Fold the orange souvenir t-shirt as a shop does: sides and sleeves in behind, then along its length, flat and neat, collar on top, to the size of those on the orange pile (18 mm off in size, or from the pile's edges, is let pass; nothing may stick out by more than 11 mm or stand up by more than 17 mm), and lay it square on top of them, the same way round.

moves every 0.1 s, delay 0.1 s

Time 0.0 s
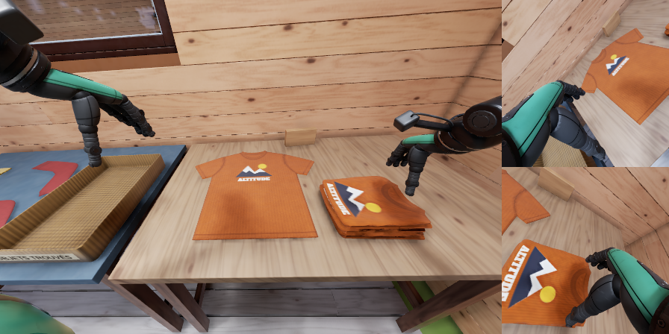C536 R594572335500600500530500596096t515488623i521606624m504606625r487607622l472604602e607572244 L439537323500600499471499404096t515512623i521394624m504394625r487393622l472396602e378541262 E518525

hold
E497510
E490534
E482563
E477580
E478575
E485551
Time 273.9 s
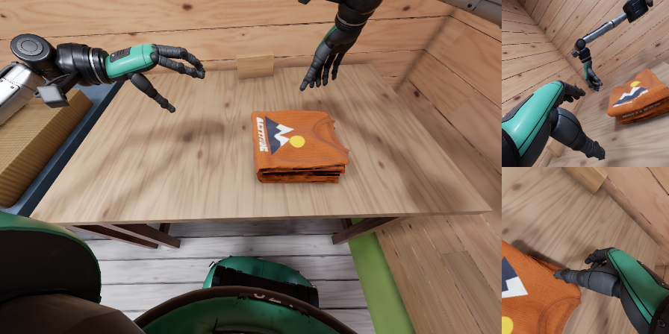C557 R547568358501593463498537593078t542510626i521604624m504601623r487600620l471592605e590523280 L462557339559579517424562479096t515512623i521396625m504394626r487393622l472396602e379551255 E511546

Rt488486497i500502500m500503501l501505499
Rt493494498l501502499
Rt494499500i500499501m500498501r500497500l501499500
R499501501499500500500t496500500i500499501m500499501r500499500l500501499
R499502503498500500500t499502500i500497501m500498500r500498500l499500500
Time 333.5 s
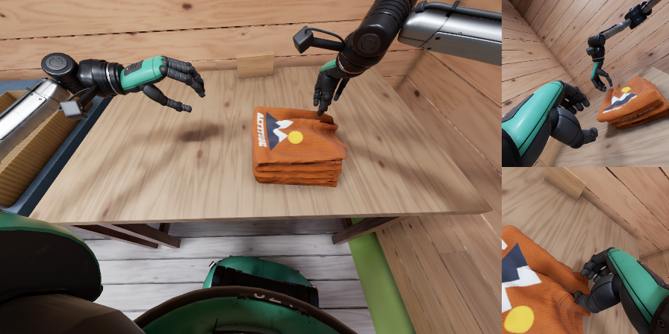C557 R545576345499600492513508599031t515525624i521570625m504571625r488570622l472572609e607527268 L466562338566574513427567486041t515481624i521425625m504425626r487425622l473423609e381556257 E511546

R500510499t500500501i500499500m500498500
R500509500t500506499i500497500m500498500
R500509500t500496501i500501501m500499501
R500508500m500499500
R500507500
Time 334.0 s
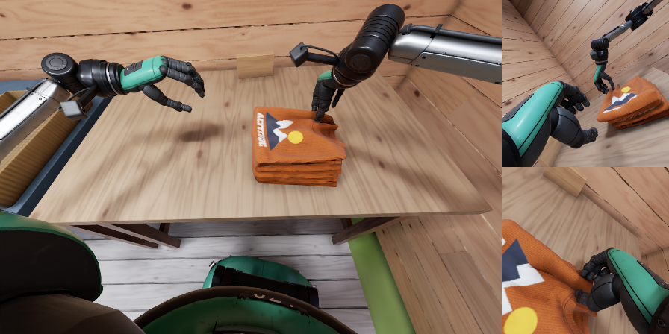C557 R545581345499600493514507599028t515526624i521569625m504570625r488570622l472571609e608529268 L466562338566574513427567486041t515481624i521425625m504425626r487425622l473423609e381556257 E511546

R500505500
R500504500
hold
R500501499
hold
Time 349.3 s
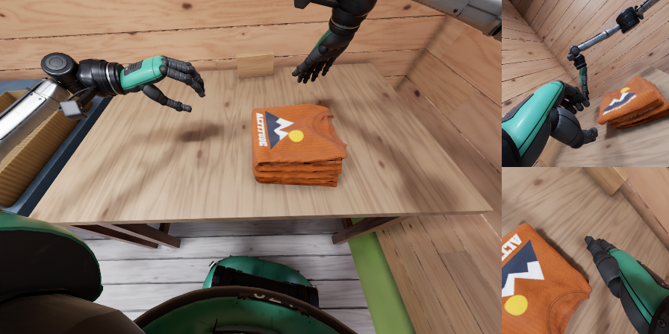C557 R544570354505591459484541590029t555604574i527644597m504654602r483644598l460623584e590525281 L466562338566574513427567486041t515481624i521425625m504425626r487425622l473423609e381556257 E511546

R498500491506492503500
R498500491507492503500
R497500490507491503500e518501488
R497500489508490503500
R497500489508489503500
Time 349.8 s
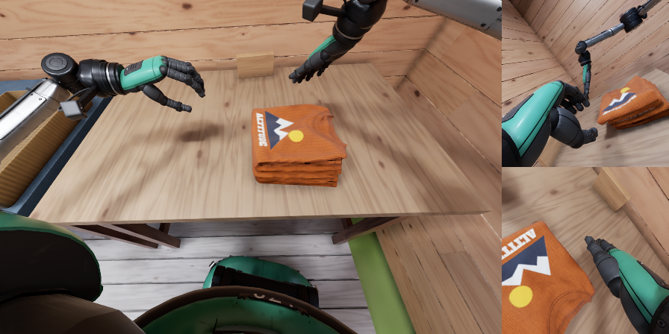C557 R542570350507596472468529590029t555604574i527644597m504654602r483644598l460623585e599527275 L466562338566574513427567486041t515481624i521425625m504425626r487425622l473423609e381556257 E511546

R497501489509489503500
R496501488509489504500
R496501487509488504500
R496501487509488504500
R496502487510488504500
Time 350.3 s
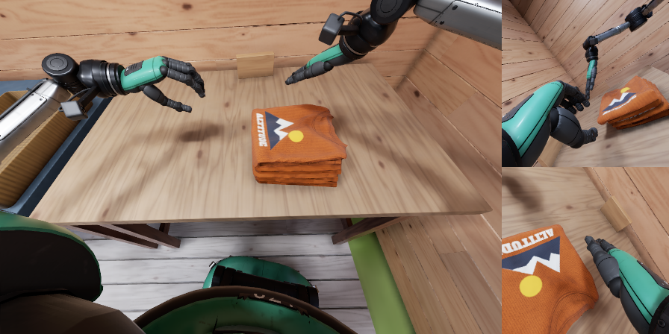C557 R540571345505599488449512585029t555604574i527644597m504654602r483644598l460623585e607530268 L466562338566574513427567486041t515481624i521425625m504425626r487425622l473423609e381556257 E511546

R496503487509487505500
R497504487508486507500
R497504487506485508500
R496506487506485509500
R495507487506484509500
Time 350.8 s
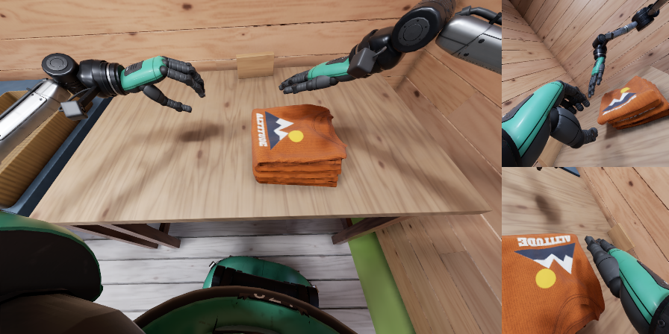C557 R538573339494600503429494570029t555604574i527644597m505654602r483644598l460623585e615536260 L466562338566574513427567486041t515481624i521425625m504425626r487425622l473423609e381556257 E511546

R494509487506484509500e509512486
R495510487506484509500e507512487
R495512487505485509500
R495511488506485509500
R495512488506485509500
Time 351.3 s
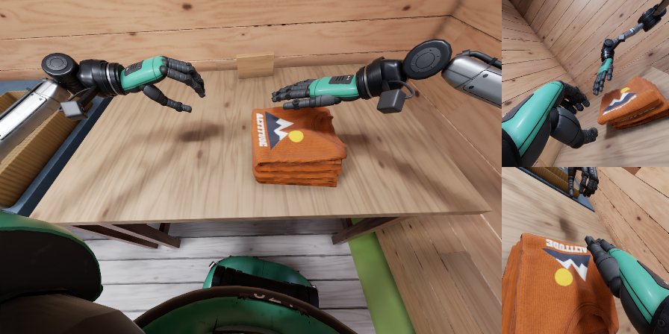C557 R534578333477597509415476547029t555604574i527644597m505654602r483644598l460623585e618543253 L466562338566574513427567486041t515481624i521425625m504425626r487425622l473423609e381556257 E511546

R496513489506485509500
R497513490506485509500
R497514490505486508500
R497515489503488507500
R496517489501490506500
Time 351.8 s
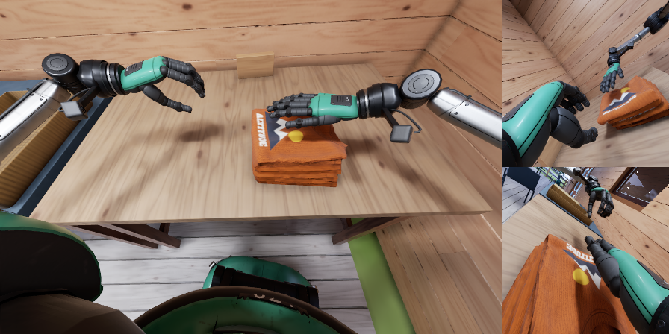C557 R532585327461592510411460523029t555604574i527644597m505654602r483644598l460623585e618552250 L466562338566574513427567486041t515481624i521425625m504425626r487425622l473423609e381556257 E511546

R497518490500490505500
R497518491501490505500
R498517494501491505500e495511502
R499515496501493504500
R500512499500496502500
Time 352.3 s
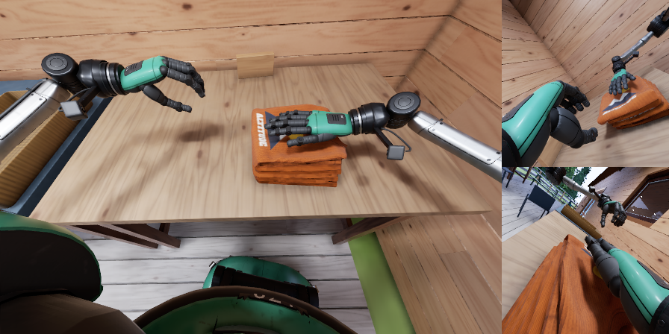C557 R530593323452588505413452508029t555604574i527644597m505654602r483644598l460623585e615558250 L466562338566574513427567486041t515481624i521425625m504425626r487425622l473423609e381556257 E511546

R500511499
R500510500
R500508500
R500507500
R500507499
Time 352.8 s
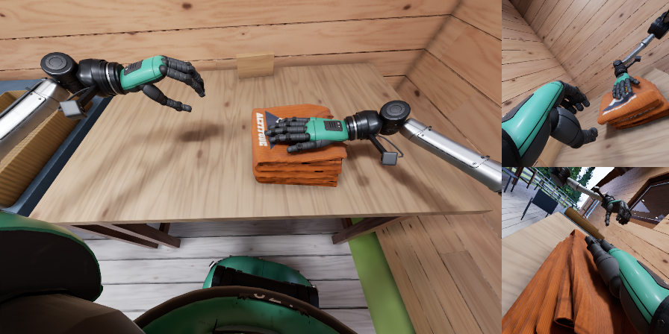C557 R531598323452587504413452507029t555604574i527644597m505654602r483644598l460623585e614561250 L466562338566574513427567486041t515481624i521425625m504425626r487425622l473423609e381556257 E511546

R500506500
R500504500
R500504500
hold
R500503500
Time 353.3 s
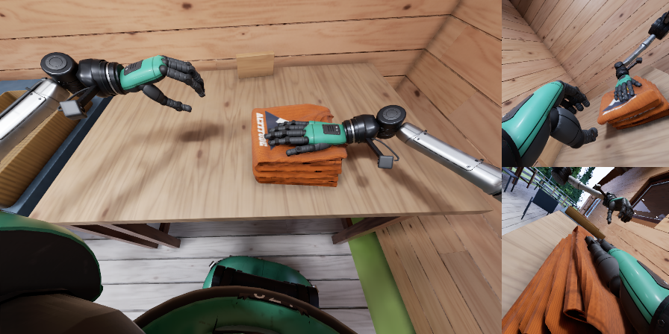C557 R530600323452587504413452507029t555604574i527644597m505654602r483644598l460623585e614562250 L466562338566574513427567486041t515481624i521425625m504425626r487425622l473423609e381556257 E511546

hold
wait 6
R500500499
R500501499
hold
R500501499
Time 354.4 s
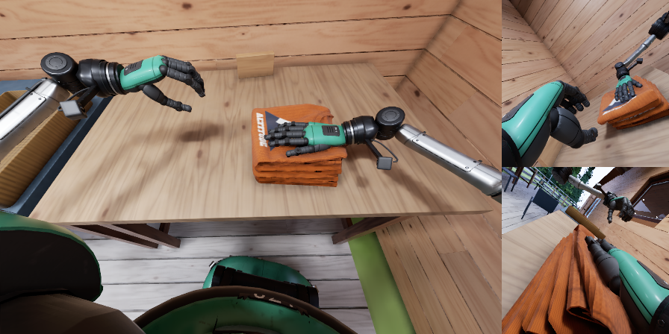C557 R531601323452588504413452507029t555604574i527644597m505654602r483644598l460623585e614562250 L466562338566574513427567486041t515481624i521425625m504425626r487425622l473423609e381556257 E511546

R500500498
R500500498
R500500497
R500500497
R500500497
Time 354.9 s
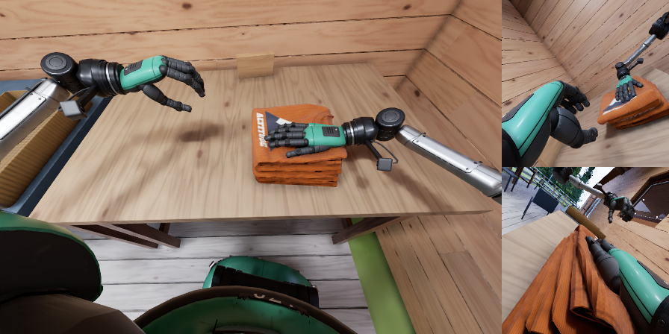C557 R531601322452588504413452508029t555604574i527644597m504654602r483644598l460623585e614562249 L466562338566574513427567486041t515481624i521425625m504425626r487425622l473423609e381556257 E511546

hold
R500500498
R500500498
hold
Rt501499500
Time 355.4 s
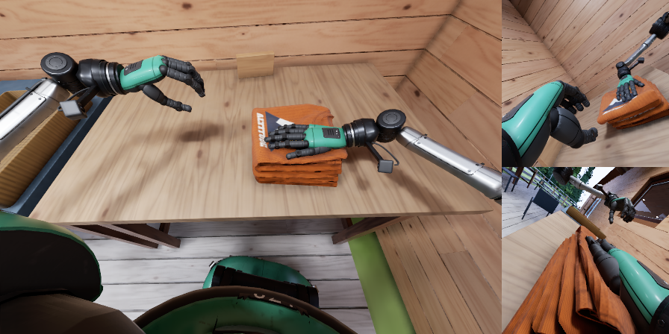C557 R530601321452588504413452508029t555604574i527644597m504654602r483644598l460623585e614562248 L466562338566574513427567486041t515481624i521425625m504425626r487425622l473423609e381556257 E511546

hold
hold
hold
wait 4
R501501499
R501502499500500499500
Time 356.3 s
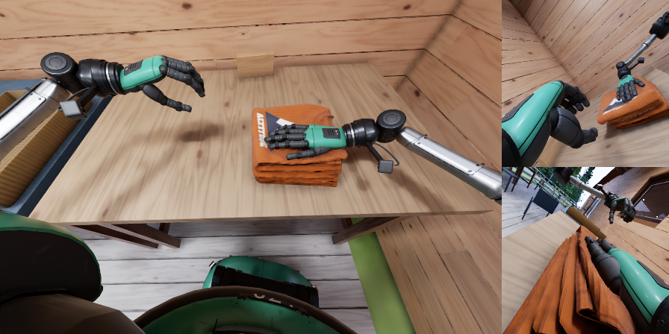C557 R531601321452588504413452508030t556603574i527644597m504654602r483644598l460623585e614562248 L466562338566574513427567486041t515481624i521425625m504425626r487425622l473423609e381556257 E511546

hold
R500502500500500499500
R500502499500500499500
Rt500501500
R500500498
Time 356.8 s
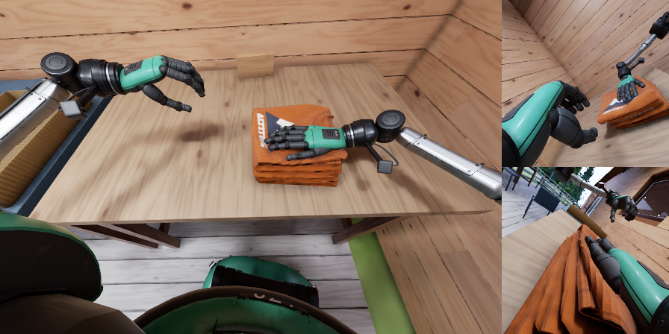C557 R531602321453588504412453508030t556604574i527644597m504654602r483644598l460623585e614562248 L466562338566574513427567486041t515481624i521425625m504425626r487425622l473423609e381556257 E511546

R500500497
R500500497
R500500497
R500500497t500499501
R500500497
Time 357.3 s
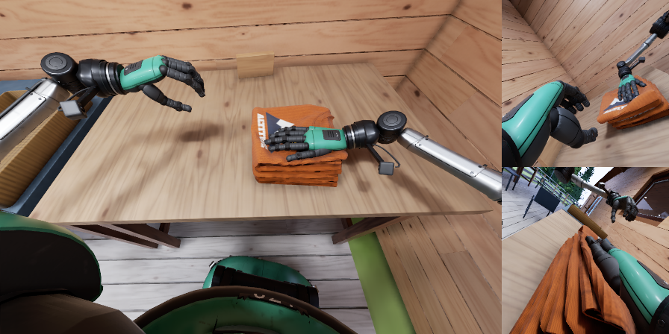C557 R531602320453588504412453508029t555604574i527644597m504654602r483644598l460623585e615562247 L466562338566574513427567486041t515481624i521425625m504425626r487425622l473423609e381556257 E511546

hold
hold
Rt502499500
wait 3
Rt500500499
Rt499501500
Rt498501500
Rt497501500
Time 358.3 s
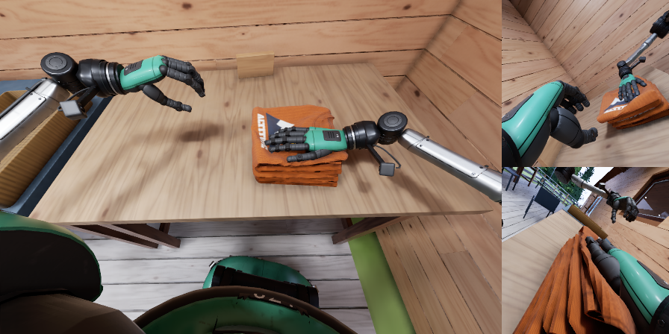C557 R531602320453588504412453508030t555604574i527644597m504654602r483644598l460623585e615562247 L466562338566574513427567486041t515481624i521425625m504425626r487425622l473423609e381556257 E511546

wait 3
Rt499500500
hold
hold
Rt499501500
Rt498501500
Rt499500500
Rt501499500
Rl501500500
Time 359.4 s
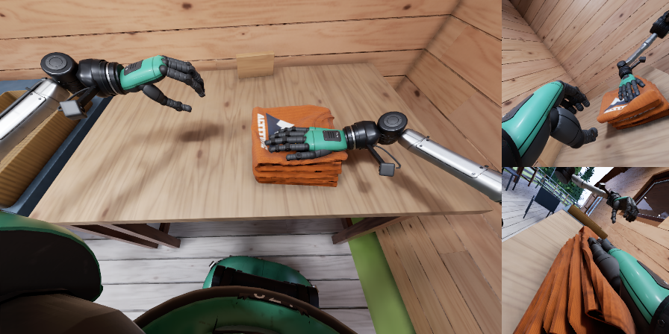C557 R531602320453588504412453508028t549606574i527644597m504654602r483644598l460623585e615562247 L466562338566574513427567486041t515481624i521425625m504425626r487425622l473423609e381556257 E511546

hold
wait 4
Rl500500501
hold
Rl499500501
R500501499
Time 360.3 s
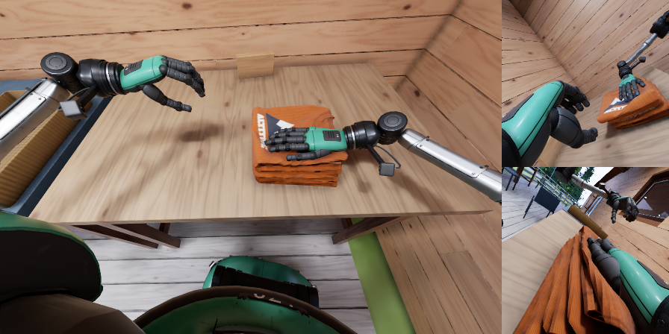C557 R531602320453588504412453508029t551605574i527644597m504654602r483644598l460623585e615562247 L466562338566574513427567486041t515481624i521425625m504425626r487425622l473423609e381556257 E511546

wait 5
Rt500500501l500501499
Rl500501498
Rl500501498
Rt499500500l500501497
Rt501500500l500501498
Rt501500500l501501497
R500500501t500501500l501501497
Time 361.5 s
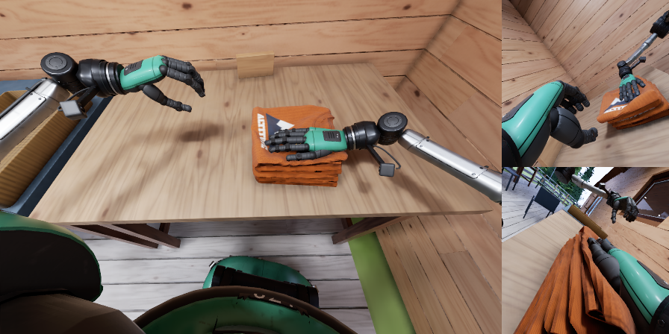C557 R531602319453588504412453508029t551605575i527644597m504654602r483644598l460622587e615562247 L466562338566574513427567486041t515481624i521425625m504425626r487425622l473423609e381556257 E511546

Rt500500499l500501496
R500500503l500502495
R500501504t500499500l499503492
R499500504t501499500l499502496
R500500504t499500501l499502499
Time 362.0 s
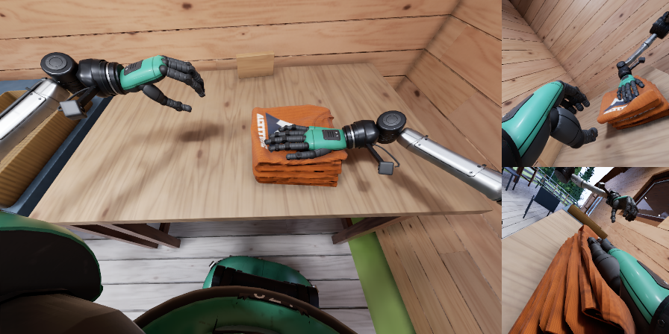C557 R531602321453588504412453508029t551605574i527644597m504654602r483644598l460625580e614562248 L466562338566574513427567486041t515481624i521425625m504425626r487425622l473423609e381556257 E511546

R500500503t498501501l500498505
R500501503
Rt499500500
Rt501499500l500499502
R500500500
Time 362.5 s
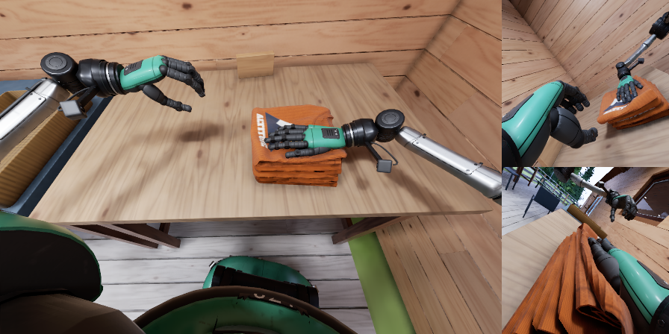C557 R531602322453588504412453508028t550605574i527644596m504654602r483644598l460623584e614562249 L466562338566574513427567486041t515481624i521425625m504425626r487425622l473423609e381556257 E511546

hold
Rt499501500
Rt501500500
Rt499500500
R500498500t501500500 L505500500500499501500
R500495500i499499501e502495501 L510500499499498503500
R500492500t501500500 L515500498499497505500
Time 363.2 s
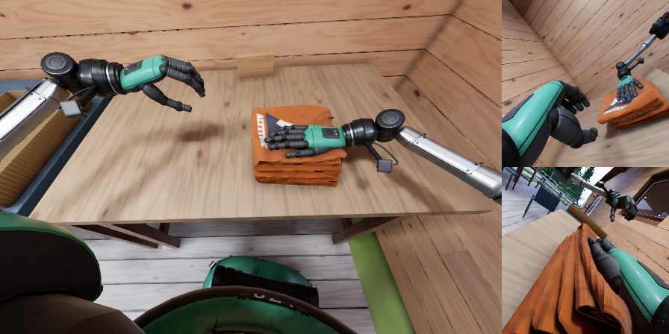C557 R531602322453588504412453508029t551605574i527644597m504654602r483644598l460623585e614561249 L467562338565575513427566485041t515481624i521425625m504425626r487425622l473423609e381555257 E511546

R501490500 L517499497498497506500t500501500r500499500l500499500
R501488500500500501500t503499500i501500500 L520500497498496506500
R501488500 L521500497498495507500
R501490501500502501500 L523500496498495508500
R502491501500505501500 L524500495497495508500
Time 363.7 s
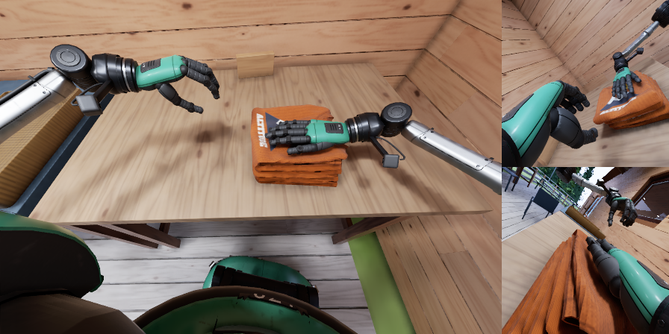C557 R531597322453588504412453508029t554604574i527643597m504654602r483644598l460623585e615559249 L476563336555582514421557478042t515482624i521425625m504425626r487424622l473422609e380547261 E511546

R506492504500508500500t501500500 L526501495497494508500
R510493507500510500500 L527501495497494509500i500499500m500499500
R515493511501511500500 L528500495497494510500
R519494514500512501500t501499500 L529500494497493510500
R522494517500511501500 L529501494497492511500
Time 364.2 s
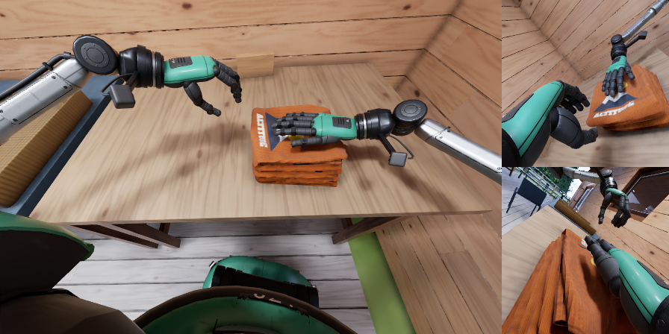C557 R536593326454588512415452521029t556604574i527643597m504654602r483644598l460623585e619557244 L489564334539591514415542467042t515482624i521424625m504424626r487424622l473422609e386550272 E511546

R524496519500511500500t499500500 L528502494496491510500
R525496520501510500500t499500500e504493497 L527502494496489508500
R526497520500510500500 L527502493497487505500
R525498519500508500500 L527502492498485503500
R523499518500507500500 L527502491497484503500e527507523
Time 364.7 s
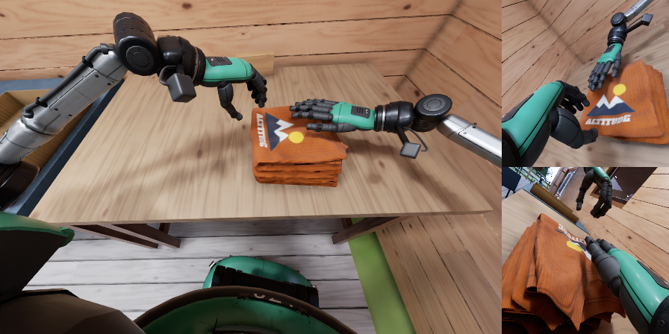C557 R548591336456587520420452536030t555604574i527643597m504654602r483644598l460623585e620555243 L502565330524596514418527450043t515482624i521424625m504424626r487424622l473422609e398556285 E511546

R519499515501506500500 L526502491497484503500
R515499512501505500500 L525502492497484503500
R509500507500503500500 L524503491497485503500
L523503491497485503500
L522503491497485503500
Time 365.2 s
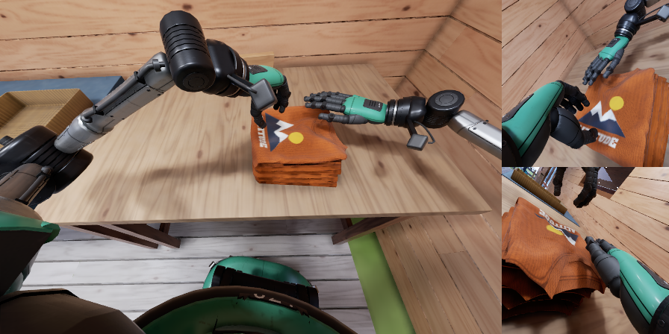C557 R556591342457587523424451542030t555604574i527643597m504654602r483644598l460623585e620555244 L514567326515598514433520428043t515482624i521424625m504424626r487424622l473422609e415560297 E511546

L520503490497484503500
L517503490498484503500
L515504490499485502500
L513505491500486501500
L512506491501486500500
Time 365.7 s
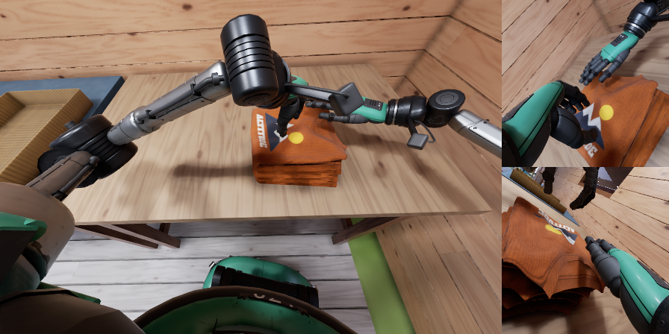C557 R556591342457587523424451542030t555604574i527643597m504654602r483644598l460623585e620555244 L523569322507599513454514412043t515482624i521424625m504424626r487424622l473422609e432561303 E511546

L511506491501486500500
L511506491501487500500
L509506491501487500500
L508507492501488500500e522499503
L508506492501489500500e518493504
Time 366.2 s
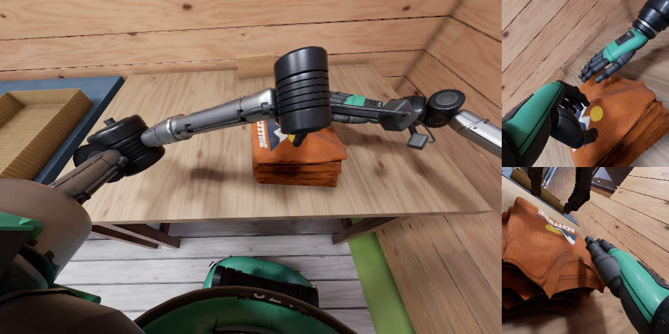C557 R556591342457587523424451542030t555604574i527643597m504654602r483644598l460623585e620555244 L528572317504599516476516404043t515482624i521424625m504424626r487424622l473422609e444562304 E511546

L507506493501490500500e513478510
L506505492501491499500e509465512
L504506494500491500500e508461512
L504504495500492500500e509466509
L503504495500492500500e509472506
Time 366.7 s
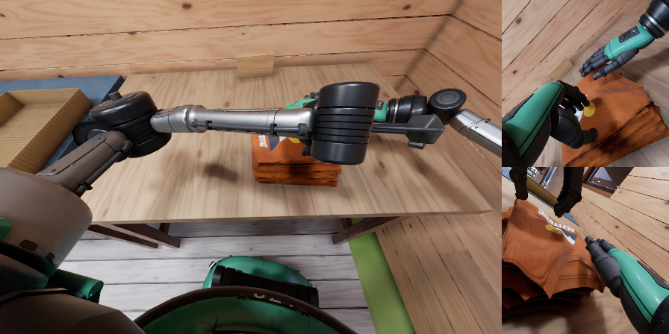C557 R556591342457587523424451542030t555604574i527643597m504654602r483644598l460623585e620555244 L531575314501598518493518402043t515482624i521424625m504424626r487424622l473422609e450547309 E511546

L502504495500493500500e509479504
L501502496500495500500e507483502
L500501498500497500500e504490501
hold
hold
